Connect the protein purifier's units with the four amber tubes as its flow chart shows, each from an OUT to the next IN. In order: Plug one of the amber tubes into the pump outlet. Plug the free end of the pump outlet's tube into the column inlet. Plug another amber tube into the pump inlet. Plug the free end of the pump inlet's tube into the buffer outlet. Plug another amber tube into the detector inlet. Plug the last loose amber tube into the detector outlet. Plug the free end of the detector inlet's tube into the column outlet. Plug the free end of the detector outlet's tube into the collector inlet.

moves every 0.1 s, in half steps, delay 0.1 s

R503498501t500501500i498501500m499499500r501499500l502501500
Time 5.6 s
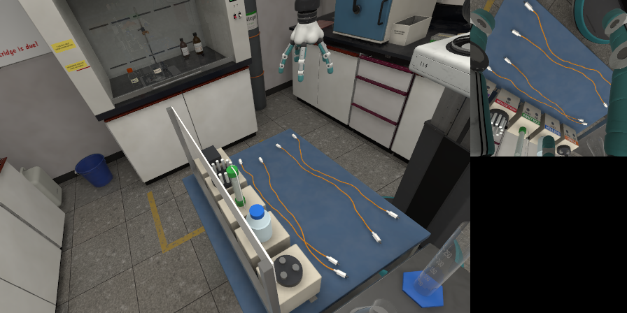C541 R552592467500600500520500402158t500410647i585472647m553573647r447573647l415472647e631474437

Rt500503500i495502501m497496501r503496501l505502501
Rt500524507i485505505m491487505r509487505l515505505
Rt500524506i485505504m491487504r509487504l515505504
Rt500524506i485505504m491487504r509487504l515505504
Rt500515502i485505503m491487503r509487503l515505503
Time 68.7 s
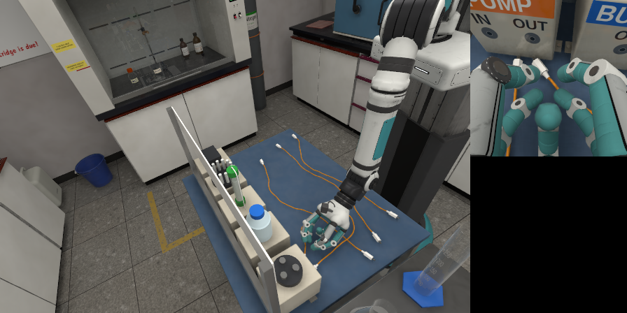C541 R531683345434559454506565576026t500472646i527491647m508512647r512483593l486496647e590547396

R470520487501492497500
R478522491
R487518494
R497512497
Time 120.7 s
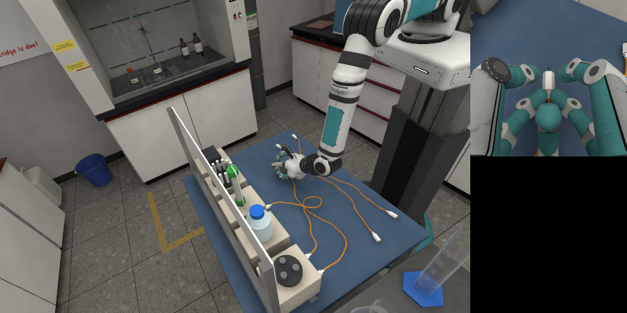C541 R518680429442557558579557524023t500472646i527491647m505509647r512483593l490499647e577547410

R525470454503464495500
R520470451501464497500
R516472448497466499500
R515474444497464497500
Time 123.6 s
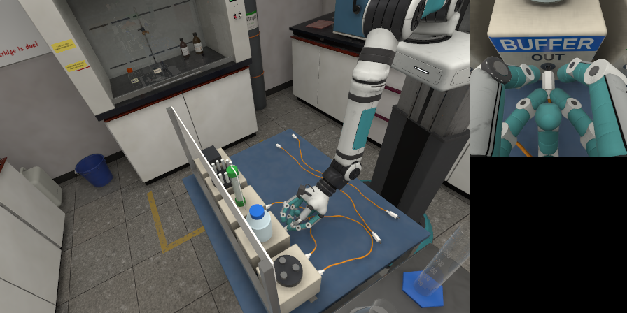C541 R517678361426557465517566573023t500472646i527491647m505509647r512483593l490499647e583543403

R493496498
R491494497
R491494497
R488492496
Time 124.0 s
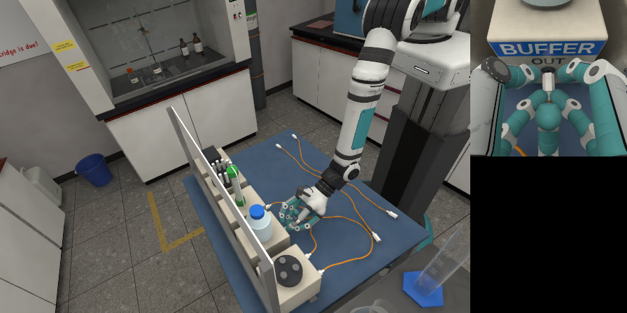C541 R516677360426558465517566573024t500472646i527491647m504510648r512483593l490500647e583543403

R485492494
R485492492
R483492493
Rl508500496
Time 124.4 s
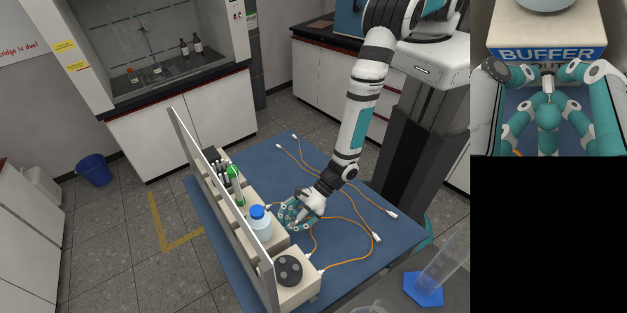C541 R515677360426558465517566573025t500472646i527491647m503512648r512483593l489502647e583543403

Rm498495498l505500498
R491494497m499495498
Rl506499498
Rl507499497
R496498499
R501500502
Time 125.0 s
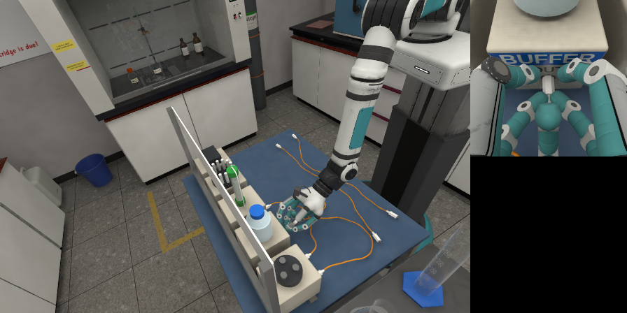C541 R514676359427558465518566573025t500472646i527491647m502512648r512483593l488503647e583543403

R506502504
R508502504
R508502506
R508500506m497498498l504503497
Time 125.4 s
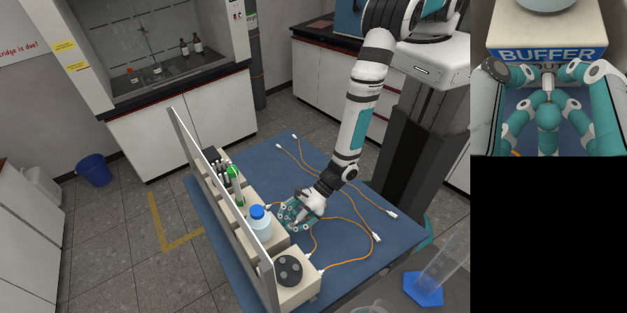C541 R515677360426558465517566573024t500472646i527491647m505510648r512483593l490500647e583544403

Rl503503498
R505498503m498499499l502502499
hold
Rm499499500l501501499
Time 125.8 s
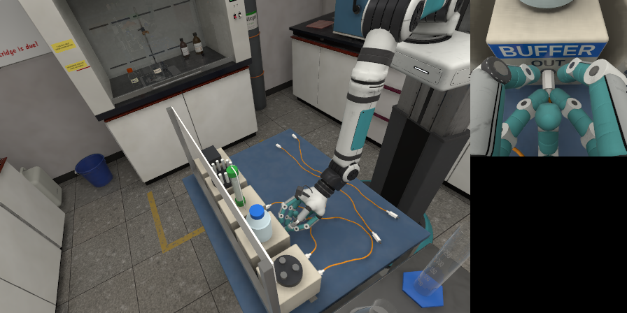C541 R516678360426557465517567573023t500472646i527491647m505509647r512483593l491500647e583544403

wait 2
Rm500501500l497499500
hold
Rm500502500
hold
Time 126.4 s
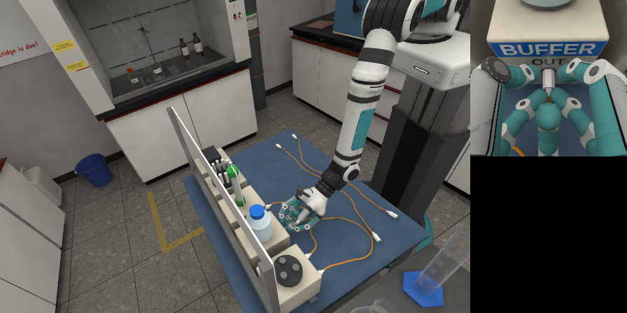C541 R516678360426557465517567573024t500472646i527491647m505509648r512483593l490499646e583544403

Rm499500500
Rm500499500l501500500
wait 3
R516474516502502499500
R529452530503506497500
R533448554502514493500l500499500
